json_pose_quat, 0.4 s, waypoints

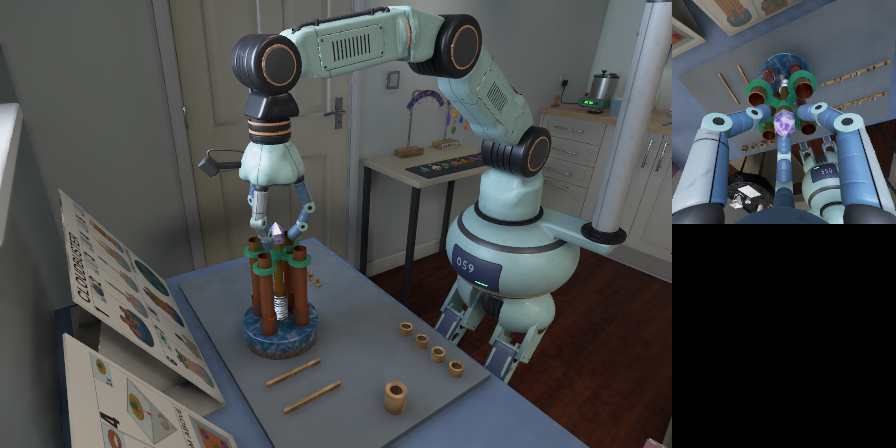R 622 -8 216, 0 1 -100, -80 -60 -1, 36, tips 0 -26 147, 23 13 147, -22 13 146. Base. Camera 896 515 509, -54 -72 -43, -80 60 1
{"arm": {"position": [0.622, -0.008, 0.216], "rotation": [0.003, -0.894, 0.449, 0.000], "gripper": 0.036, "thumb": [0.000, -0.026, 0.147], "index": [0.023, 0.013, 0.147], "middle": [-0.022, 0.013, 0.146]}, "base": [0.000, 0.000, 0.000]}

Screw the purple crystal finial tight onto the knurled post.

{"arm": {"rotation": [0.003, -1.000, 0.030, 0.000], "thumb": [0.000, -0.027, 0.147]}}
